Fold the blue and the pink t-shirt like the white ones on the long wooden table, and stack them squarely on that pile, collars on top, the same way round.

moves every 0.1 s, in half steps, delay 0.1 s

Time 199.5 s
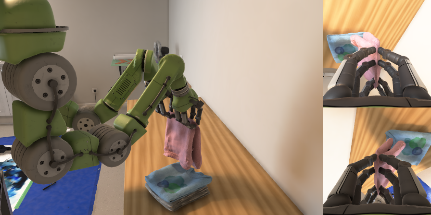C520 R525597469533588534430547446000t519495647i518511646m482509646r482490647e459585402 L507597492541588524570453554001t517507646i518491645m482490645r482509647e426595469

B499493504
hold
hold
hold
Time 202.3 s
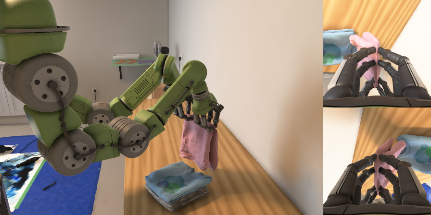C520 R544605478533588534430547446000t519495647i518511646m482509646r482490647e472582410 L527605501541588523570454554001t517507646i518491645m482490645r482509647e439593473

R514532509 L514532511
R506530505 L505530507
R496526498 L496528498
R486524491 L486524491
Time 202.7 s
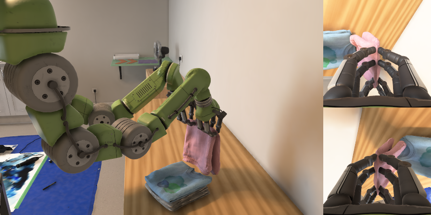C520 R547611480533588534430547446000t519495647i518511646m482509646r482490647e472584410 L529611503541588523570453554001t517507646i518491645m482490645r482509647e438595473

R482518487 L480518486501502498500
R477512482501500498500 L477512484
R474506481 L474506481501500498500
R470506479501500498500 L472504480502498496500
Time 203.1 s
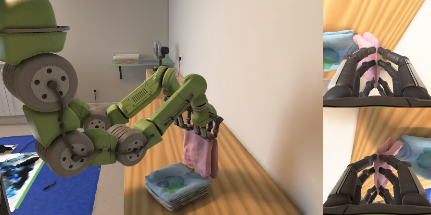C520 R543614477534588535430548447000t519495647i518511646m482509646r482490647e468588406 L525614500542588523570452553001t517507646i518491645m482490645r482509647e433599471

R468504478502500496500 L469504476
R468502475 L468504475504500497500
R468504475504500497500 L468502475
R471504477 L470504479502500496500
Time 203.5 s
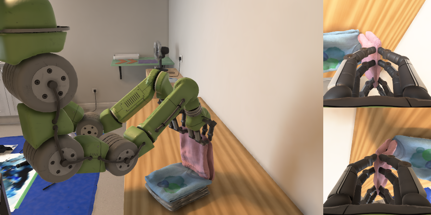C520 R536615472536586536431550448000t519495647i518511646m482509646r482490647e462593401 L519615495544586525569450552001t517507646i518491645m482490645r482509647e427603468

R474506481502500496500 L474506481502500496500
R475506483502500496500 L476508481504500497500
R477508484502500496500 L477508484504500497500
R477510482502498496500 L477510484
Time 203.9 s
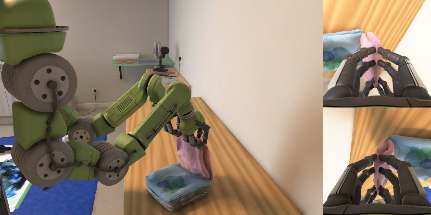C520 R531617468538585537432553449000t519495647i518511646m482509646r482490647e457596397 L514617492546585527568447551001t517507646i518491645m482490645r482509647e421606466

R479508483 L478510485502500496500
R482508487501500498500 L482506487
R488504492 L486504491
hold
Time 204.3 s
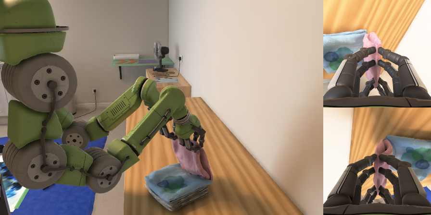C520 R528619466539584538433554449000t519495647i518511646m482509646r482490647e453598393 L511618489547584527567446550001t517507646i518491645m482490645r482509647e416608465

hold
hold
hold
hold
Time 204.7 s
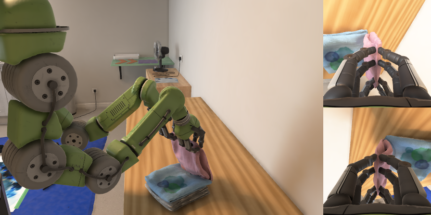C520 R528619466539584538433554449000t519495647i518511646m482509646r482490647e453598393 L511619489547584527567446551001t517507646i518491645m482490645r482509647e416608465

R495498502 L496498500
R495498502501500498500 L495498502
hold
hold
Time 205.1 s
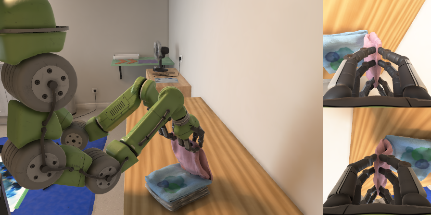C520 R528619466539584538433555449000t519495647i518511646m482509646r482490647e453599393 L510619490547584527567446551001t517507646i518491645m482490645r482509647e416608465

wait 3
L498498499
hold
hold
R491502496503500499500 L492504494501498498500
R485508490504500497500 L486508489502498496500
R479512483 L478512485503500495500
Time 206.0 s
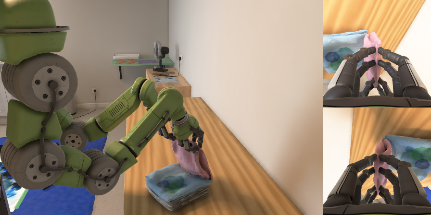C520 R527620466540583539434556450000t519495647i518511646m482509646r482490647e451600392 L509620489548583528566445551001t517507646i518491645m482490645r482509647e414609464

R477512482503498495500 L479512483504500495500
R477514482503498495500 L477516482504500495500
R477518482504500495500 L477516482504500495500
R477520482504500495500 L477520482503500495500
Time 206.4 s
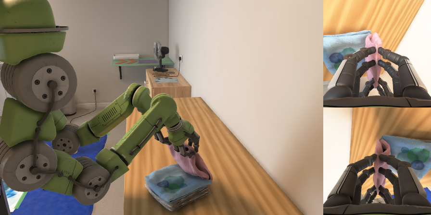C520 R522623462542581541436559451000t519495647i518511646m482509646r482490647e446603386 L505623485551581530564441549001t517507646i518491645m482490645r482509647e407612463

R477520482504500493500 L477520484504500493500
R475520483504500493500 L476522481505500494500
R473522482505500494500 L474522481505500494500
R474524481505500494500 L474524481505500494500
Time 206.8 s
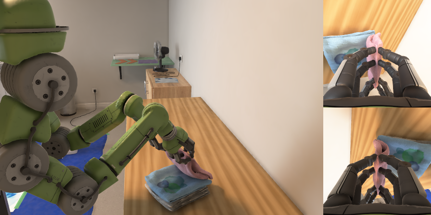C520 R518627459546577544438563453000t519495647i518511645m482509646r482490647e439605379 L500627482554577533562437547001t517507646i518491645m482490645r482509647e398614462

R475526479505500494500 L474526481504500493500
R474526481505500494500 L474526481504500493500
R474526481505500494500 L474526481505500494500
R474528481505498494500 L474528481505500494500
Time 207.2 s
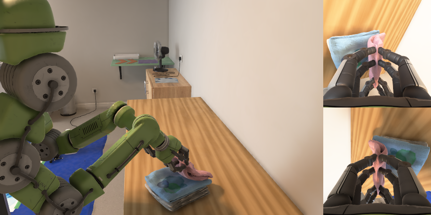C520 R512633454550573547441568456000t519495647i518511645m482509646r482490647e431607372 L495633477558573536559432544001t517507646i518491645m482490645r482509647e388616462

R476528481505498494500 L475528483505500494500
R476530481504500493500 L477528484504500493500
R477530484504500493500 L477530484504500493500
R478530485505500494500 L478530485504500493500
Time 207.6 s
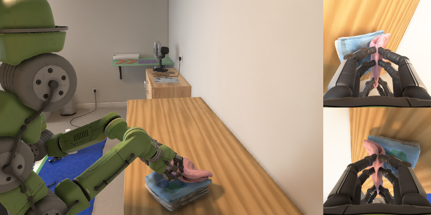C520 R508639451552570549444571457000t519495647i518511645m482509646r482490647e425608364 L491639474561570537556429543001t517507646i518491645m482491645r482509647e380616463

R480530486505500494500 L480532486505500494500m500526486
R482530487505500494500 L482530487505500494500
R484530488505500494500 L482530487504500495500
R486528489 L486528489503500495500
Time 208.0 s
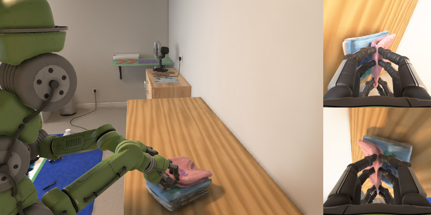C520 R505645449555566551447575460000t519495647i518511645m482509646r482490647e420608358 L487645472564566540553425540001t517507646i518491645m482491645r482509647e374616465

R486528489503500495500 L487528489503500495500
R486528491503500495500 L486528491503500495500
R488526492504500495500 L486526491504500495500
R490522493504500495500 L490524493
